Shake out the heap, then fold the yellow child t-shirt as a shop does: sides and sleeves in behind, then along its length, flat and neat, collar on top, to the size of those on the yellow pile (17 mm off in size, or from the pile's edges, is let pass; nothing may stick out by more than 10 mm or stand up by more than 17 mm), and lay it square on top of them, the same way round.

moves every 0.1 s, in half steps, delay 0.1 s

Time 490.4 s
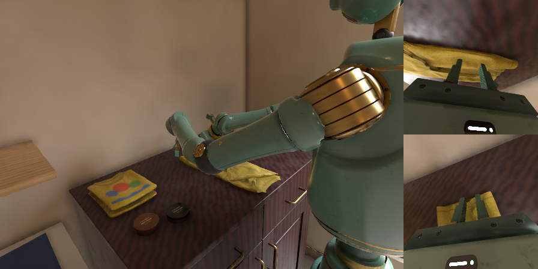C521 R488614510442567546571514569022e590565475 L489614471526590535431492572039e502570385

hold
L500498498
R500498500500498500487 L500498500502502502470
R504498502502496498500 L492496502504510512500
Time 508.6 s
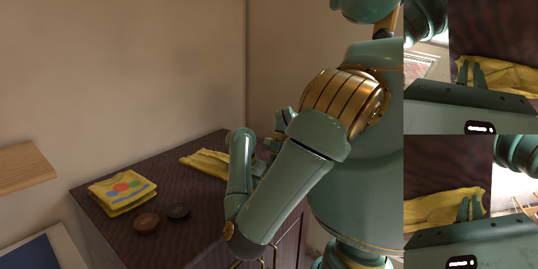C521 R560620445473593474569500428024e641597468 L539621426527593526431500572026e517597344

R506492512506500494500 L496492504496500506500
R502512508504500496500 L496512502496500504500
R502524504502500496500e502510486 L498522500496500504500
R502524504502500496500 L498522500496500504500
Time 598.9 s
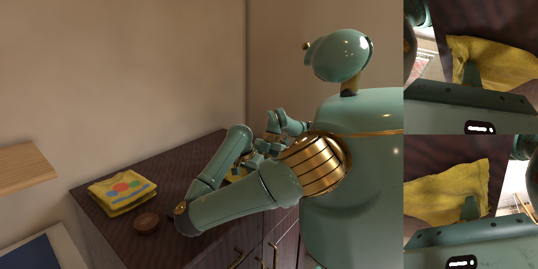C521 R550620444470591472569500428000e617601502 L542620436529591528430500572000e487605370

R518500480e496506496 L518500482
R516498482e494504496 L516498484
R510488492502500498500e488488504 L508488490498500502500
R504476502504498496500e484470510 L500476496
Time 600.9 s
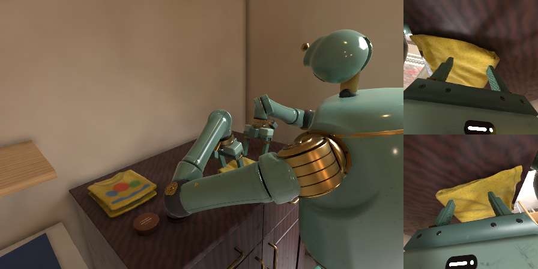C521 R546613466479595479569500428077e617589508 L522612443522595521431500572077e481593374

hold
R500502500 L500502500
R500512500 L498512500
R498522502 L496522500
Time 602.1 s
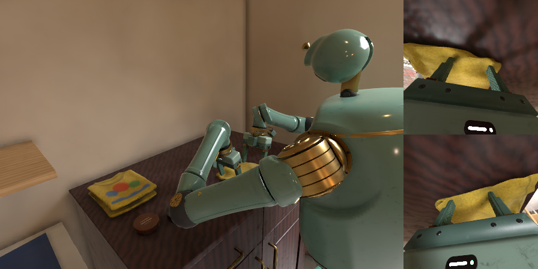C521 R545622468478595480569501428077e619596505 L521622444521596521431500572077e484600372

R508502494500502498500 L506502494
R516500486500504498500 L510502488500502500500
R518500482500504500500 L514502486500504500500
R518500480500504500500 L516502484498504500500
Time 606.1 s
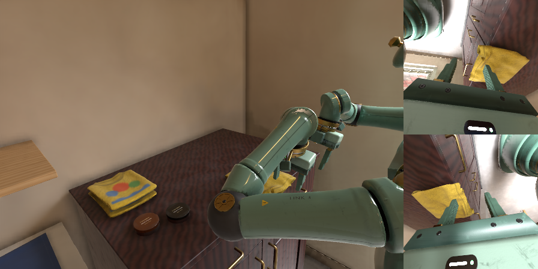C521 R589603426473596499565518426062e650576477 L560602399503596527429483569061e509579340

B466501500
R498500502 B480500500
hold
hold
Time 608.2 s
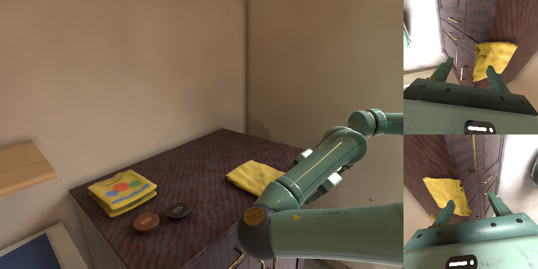C521 R589607423454584529564554446077e655582463 L564607398472584547448446566077e522585334

R484522512522494519500 L490522516521506522500
R486534512521494526500 L488536514526506519500
R488542512519494528500 L486542512528506519500
R488542514519494528500 L486540512528506519500
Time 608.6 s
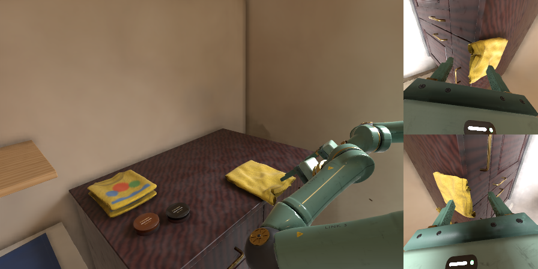C521 R585612425442570540558571459077e658593460 L561612402462571560461429559077e526598330

R488540514519494530500 L486540512530506517500
R490538512519494528500 L488538512528506517500
R494524506512496518500 L494524506518506512500
hold
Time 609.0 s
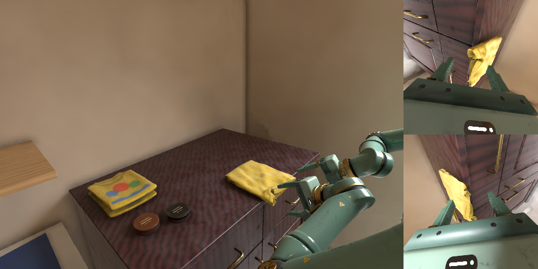C521 R583621428428551546543586472077e668601458 L558621405456551574474414544077e527604319

hold
L500500500
R498500502500500500496 L498500502500500500495
R488502510504502506500 L488502512506498504500
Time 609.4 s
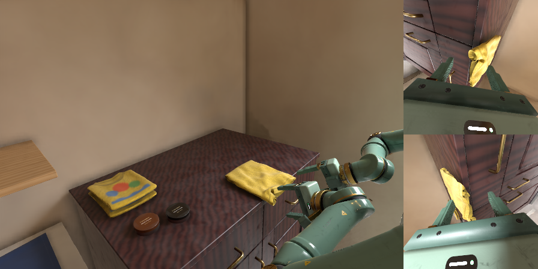C521 R583622428426548547541588474077e670601458 L558622405456548576476412542077e527604317

R474504521508506512500 L479502525512494506500
R469504527508506514500 L473504531514492508500
R471502529508506514500 L473504531514494508500
R475500525506506510500 L477500527510496508500
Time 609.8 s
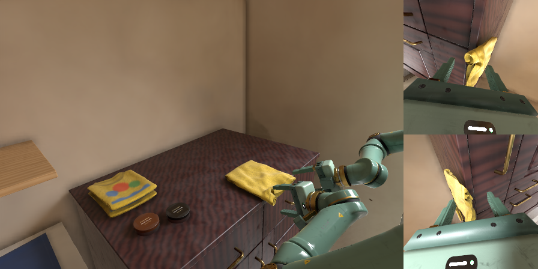C521 R578623432424541551535591477073e669602457 L554623409452542577478409535072e527604318

R478498521504504506500e488492504 L480496520506496504500
R482494518504502504500 L480494518504498502500
R484496518502502504500 L482496518504498502500
R490496510 L490496510
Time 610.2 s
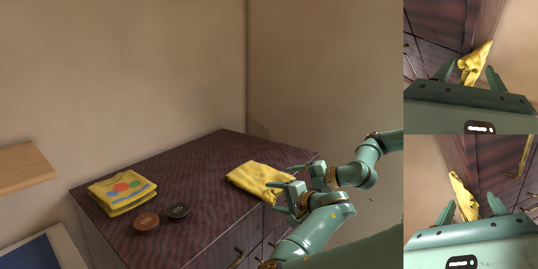C521 R573623437424535555529594480073e666601458 L549622414448536578480407529072e527604320

L498498502
hold
hold
hold
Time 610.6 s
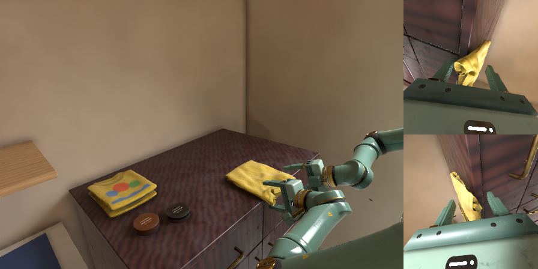C521 R572622439424534555528594480073e666600458 L548622416448534578481406528072e527603320

hold
hold
L500500498
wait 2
L502500500
hold
R500500500502500500497 L500498500500500502497
R500498500
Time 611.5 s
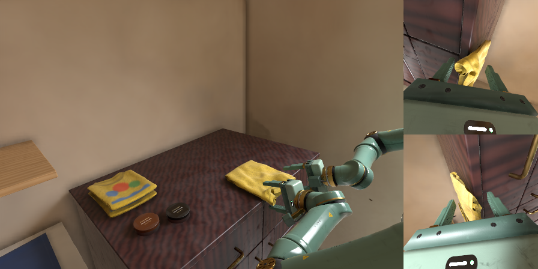C521 R572622439424534555528594480073e666600458 L548622416448534578481406528072e527603320

R500496500500500500497 L500496500500500500497
L500496500
R500496500500500500497 L500496500500500500497
L500496500
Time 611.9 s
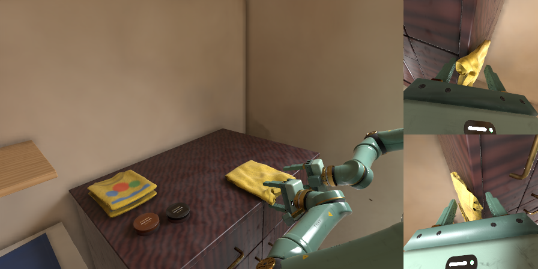C521 R572622439424534555528594480067e666600458 L548622416447534578481406528066e527603320

R498496500500500500497 L500496500500500500497
L500496500
R500496500500500500497 L500498500500500500497
L500498500
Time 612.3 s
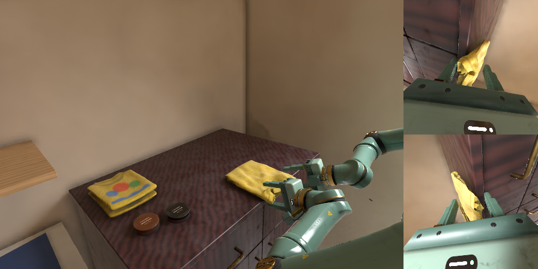C521 R571621439424534555528594480061e666600458 L548621416447534578481406529060e527603320

R500498500500500500497 L500498500500500500497
hold
R500498500500500500497 L500500500500500500497
hold
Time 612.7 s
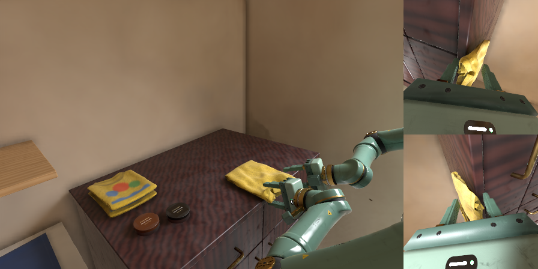C521 R571621439424534555528594480055e666600458 L548621416447534578481406529054e527603320

R502498500500500500497 L502498500500500500497
hold
R500500498500500500497 L500500498502500500497
R500500498 L500500498
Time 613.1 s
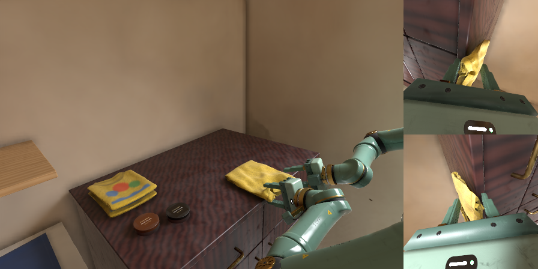C521 R571621439424535555528594480049e666600458 L548621416448534578481406529048e527603320

R500500500500500500497 L500500498500500500497
L502498500
R502498500500500500497 L502498500500500500497
hold
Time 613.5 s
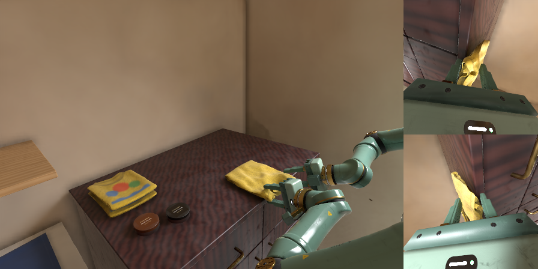C521 R571621439424535555528594480043e666600458 L548621416447534578481406528042e527603320

R500500498500500500497 L500500500500500500497
hold
R500500500500500502497 L500500500500500500497
hold
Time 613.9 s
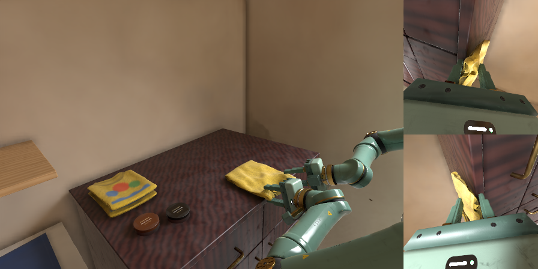C521 R571621439424535555528594480037e666600458 L548621416447534578481406528036e527603320

R502498500500500500497 L500498498500500500497
hold
R500498498500500500497 L502498500500500500497
hold
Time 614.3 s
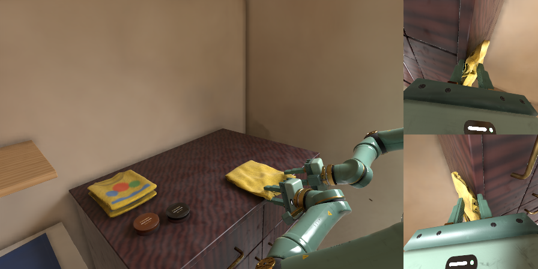C521 R571621439424534555528594480031e666600458 L548621416448534578481406528030e527603320

R500500500500500500497 L500500500500500500497
hold
R500498500500500500497 L500498498500500500497
R502498498500500500490 L502498500500500500490
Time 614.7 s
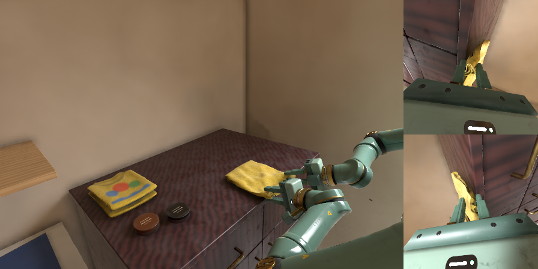C521 R571621439424534555528594480025e666600458 L548621416448534578481406528024e527603320

R502498498500500500490 L502500500500500500490
R500500500500500500492 L500500500500500500493
R500500500502500500494 L500498498500500500494
hold
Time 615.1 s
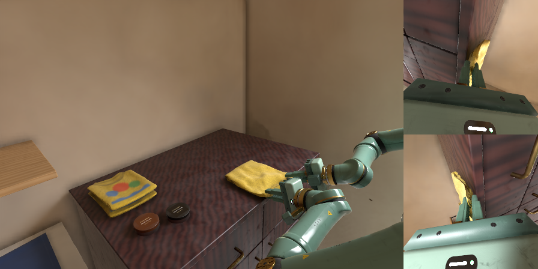C521 R571621439424534555528594479008e666600458 L548621416448534578481406528007e527603320

R502498498500500500500
hold
R500500500 L500500500
R500500500
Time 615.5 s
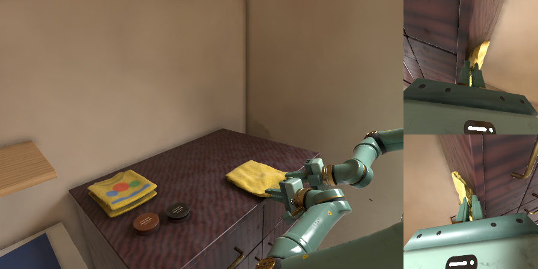C521 R571621439424534555528594480007e666600458 L548621416448534578481406528006e527603320

R498490500 L500490502
R498480502498500498500 L498480502498500500500
R498476504 L498476502e492484508
R498476504498500496500 L496476504498500498500
R496474504e492482508 L496476504496500498500
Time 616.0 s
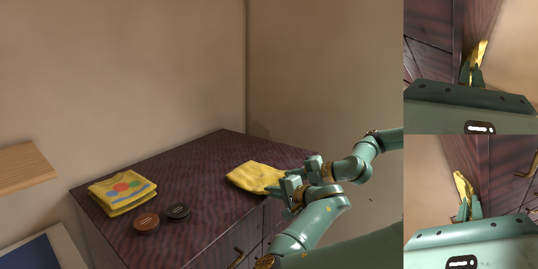C521 R571618439424535555528594479007e665599459 L547618416448535578481406529006e526602321

R496474502498500498500 L496474504496500498500
R494474504498500496500 L496472504496500498500
R494470506498500496500 L494470506496500496500
R492468508496500494500 L492468508496500496500
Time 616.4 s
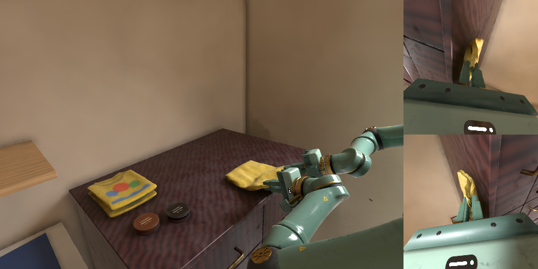C521 R570613440425538554531593478007e664596460 L546613417448538577479407532006e525599323

R492466508496500494500 L492466508496500496500
R494466508496500496500 L494466506494500496500
R494468506498500496500 L494468506
R496478504 L496478504496500498500
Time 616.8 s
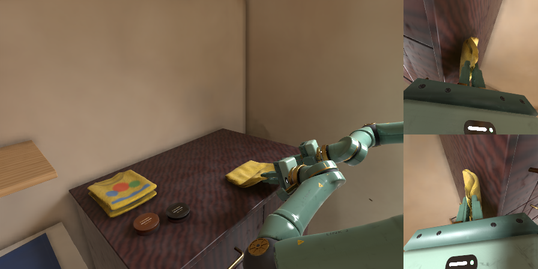C521 R568606442427542553534591475007e662592461 L545606419450542575476409535006e524595325

L498492502
R500498500 L500496500500500500500
hold
hold
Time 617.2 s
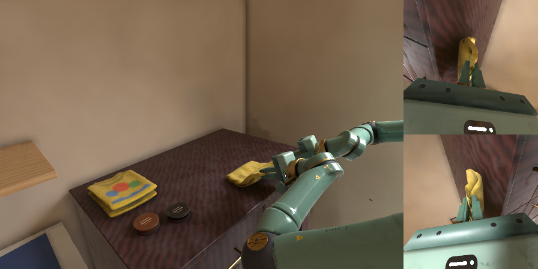C521 R568604443427543553535590475007e661591462 L544604420450544575476410536006e523594326

hold
R496484504496500496500e494480506 L496486504496500498500
R490470510494500492500 L490470510492500494500
R488462512492500490500 L488462514490500494500
R488464512492500490500 L488464512490500494500
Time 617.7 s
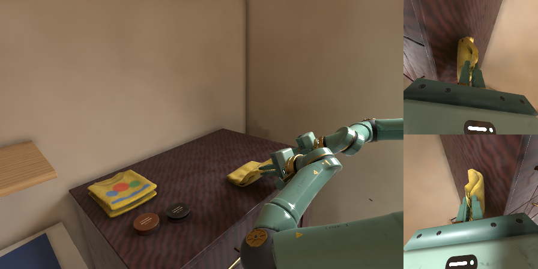C521 R567601444428546552537589473007e659587462 L543601421451547573474412539006e523591328

R488462512494500490500 L488464512490500492500
R488462512494500490500 L488462512490500492500
R488462512494500490500 L488462512490500494500
R488464512492500490500 L488462512490500494500
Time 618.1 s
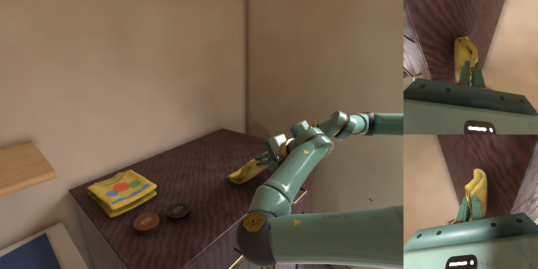C521 R564593446432554549544584468007e656581463 L540594423453555570470416545006e522585332

R486464514492500490500 L486464514490500492500
R484466518492500488500 L484464516490500492500
R482466518492498488500 L482466518488500492500
R480466518492498488500 L480466518488500492500
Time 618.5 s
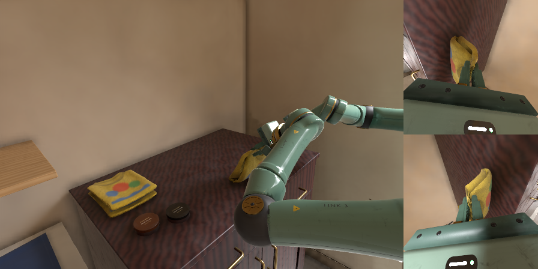C521 R561586450437562546550578463007e653574464 L538586427456562565465422551006e521578336

R482466518492500488500 L480466518488500492500
R482466518492500488500 L480466518490500492500
R482464518492500490500 L482466518490500492500
R482466518492500490500 L484466518488500492500
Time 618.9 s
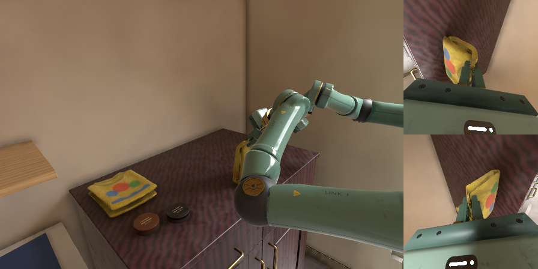C521 R557579454442570542557571459007e648567463 L533579431460570559461429558006e522571341

R486464514494500490500 L486462514488500492500
R490462512494500490500 L490462510490500494500
R492462508494500490500 L492462508490500494500
R492464508492500490500 L492462508490498494500
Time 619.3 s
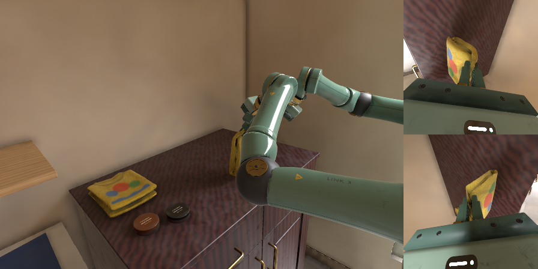C521 R554572457448577538562564455007e644560461 L530572434464577553457436564006e524563345

R492464508492500490500 L490462510490500492500
R492462508494500490500 L492464508492500494500
R498458502496500492500 L498460502494500494500
R506456494498502494500 L506456494496500496500
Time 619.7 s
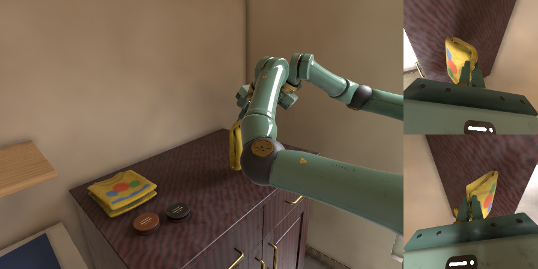C521 R552566459453582533566558452007e639553458 L528565436468582548454442568006e527555350

R510454490498500496500 L510454490496500498500
R510456492498500498500 L510456490496500500500
R506472496498500498500 L506472494
hold
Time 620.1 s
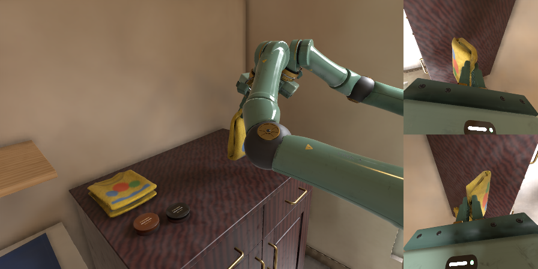C521 R553555458457584531568554451007e638545456 L529556435470584545453446570006e529548351

hold
L500498498500500498500
R502498498
hold
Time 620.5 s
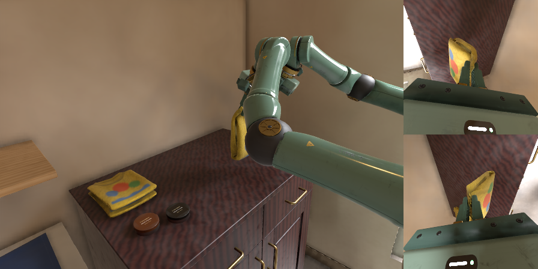C521 R553554458457585531569553450007e638544455 L530555435470584544453447570006e529547351

hold
L500500500
hold
hold
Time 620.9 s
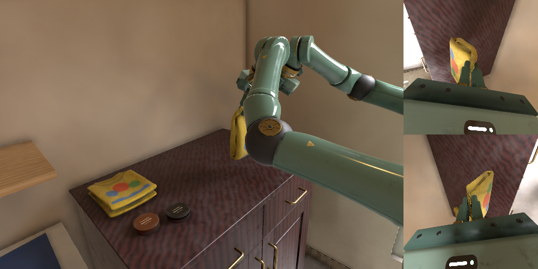C521 R553554458457585531569553450007e638544455 L530555435471585544453447570006e529547351

hold
hold
hold
hold
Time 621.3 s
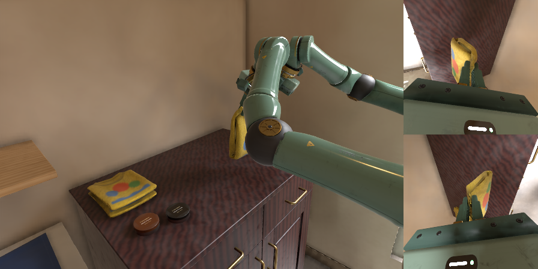C521 R553554458457585531569553450007e638544455 L530555435471585544453447570006e529547351

hold
hold
hold
hold
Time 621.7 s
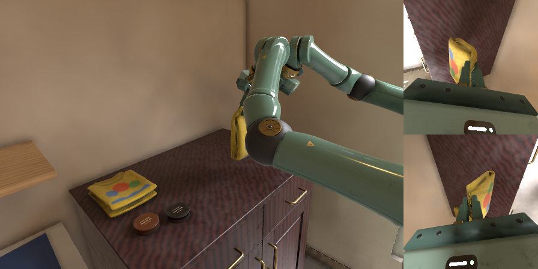C521 R553554458457585531569553450007e638544455 L530555435471585544453447570006e529547351

hold
hold
hold
hold
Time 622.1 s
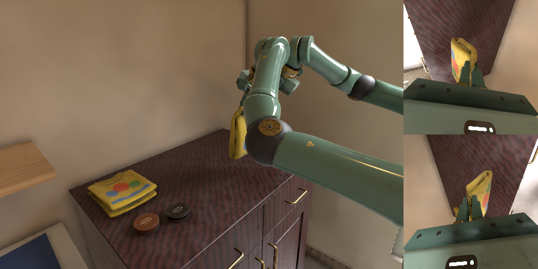C521 R553554458457585531569553450007e638544455 L530555435471585544453447570006e529547351

hold
hold
hold
hold
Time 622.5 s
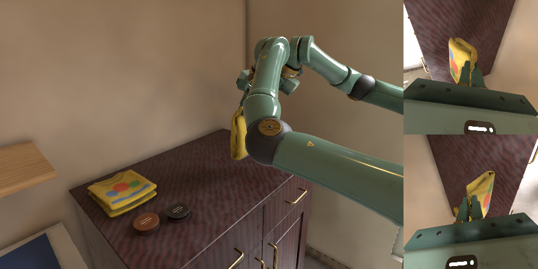C521 R553554458457585531569553450007e638544455 L530555435471585544453447570006e529547351

hold
hold
hold
hold
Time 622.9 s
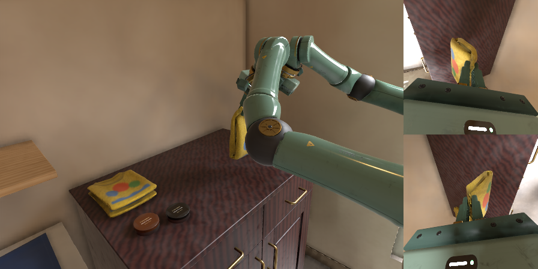C521 R553554458457585531569553450007e638544455 L530555435471585544453447570006e529547351

B501503500
B503506500
B505508500
B507511500
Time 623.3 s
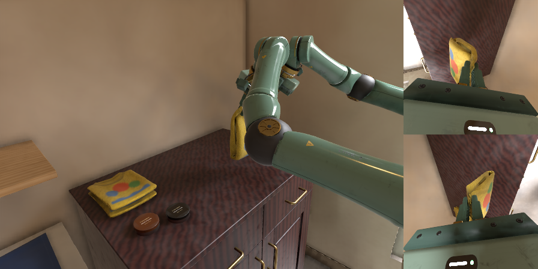C521 R552554457457585531569553450007e637544455 L529554434471585544453447570006e528547350

B509514500
B511517500
B512520500
B514522500
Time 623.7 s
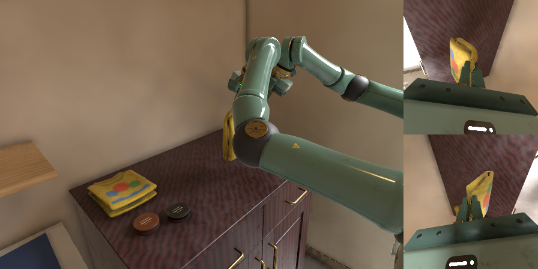C521 R546554456457585531569553450007e630544453 L522555433471585544453447570006e522547349

B515524501
B516527501
B518529500
B519531500
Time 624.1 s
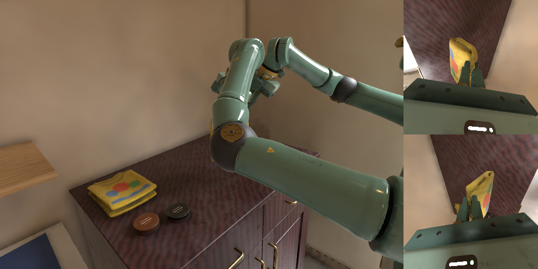C521 R534554453457585531569553450007e619544451 L510555430471585544453447570006e510547346

B520533500
B521534500
B522535500
B522536501
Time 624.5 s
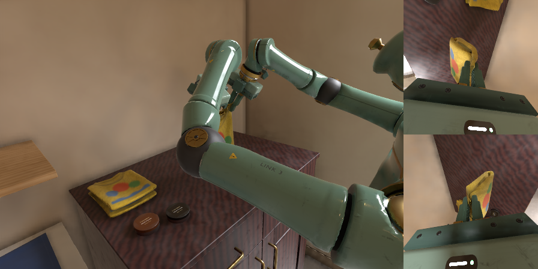C521 R518554450457585531569553450007e603544447 L495555427471585544453447570006e495547343

B522537501
B523538500
B524538500
B524538500
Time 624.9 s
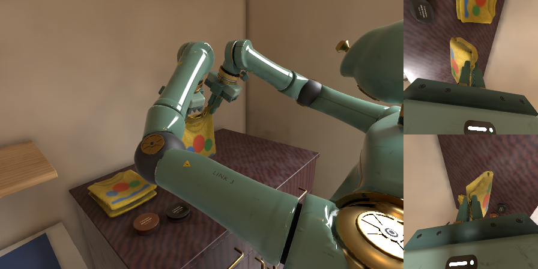C521 R501554445457585531569553451007e585544443 L477554422471585544453447570006e477547339

B523538501
B523538500
B523537500
B522536500
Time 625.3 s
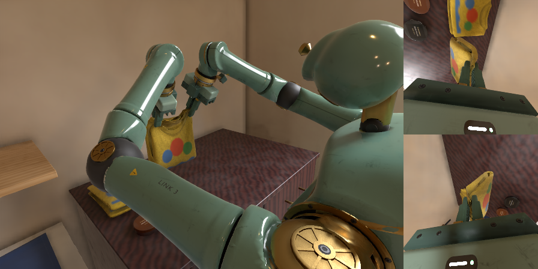C521 R482554441457585531569553451007e567544439 L459555418471585544452447570006e459547335

B521535501
B521534501
B520533500
B519531500
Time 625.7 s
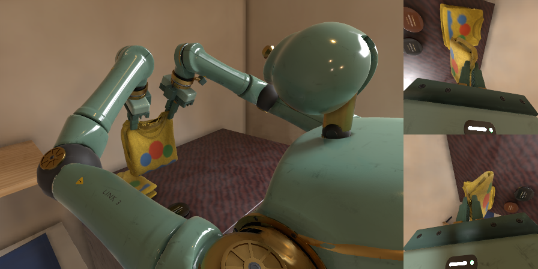C521 R465554437457585531569553451007e550544435 L442555414470585544452447570006e442547331

B518529500
B516526500
B515524500
B514522501
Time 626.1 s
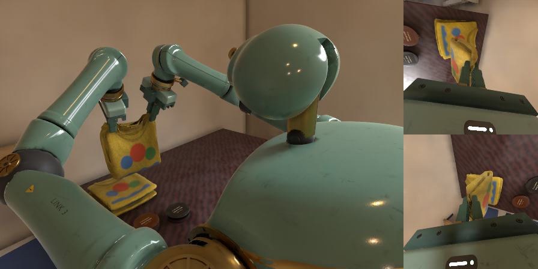C521 R451554434457585531569553451007e536544432 L428555411471585544452447570006e428547327

B512520501
B510517500
B509515500
B507512500
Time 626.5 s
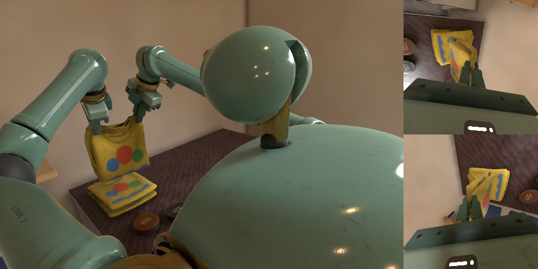C521 R441555432457585531569553451007e526544430 L418555409471585544452447570006e418547325

B505509500
B504505500
hold
hold
